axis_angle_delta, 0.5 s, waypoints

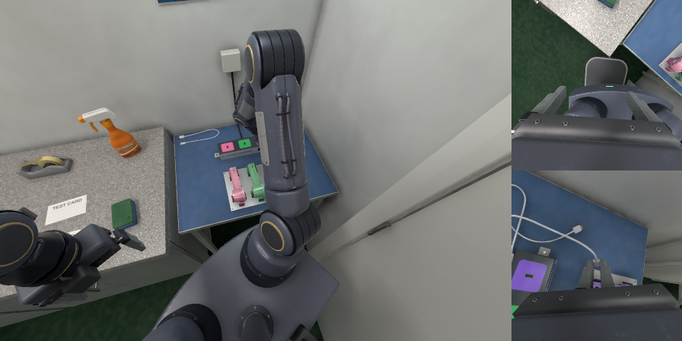R 315 -478 104, -42 -40 -81, -91 19 37, 11. L 252 124 308, 0 0 -100, 2 -100 0, 110. Base. Head -45 58. Camera 21 -50 737, 38 -38 -85, -71 -71 0

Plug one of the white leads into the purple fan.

right position: -0.1 5.4 0.5; rotation: -0.65 -0.47 -0.59 23.4; gripper: 0.0
left position: 0.0 0.1 0.0
base: 0.0 0.0 0.0
head: 0.1 -0.1
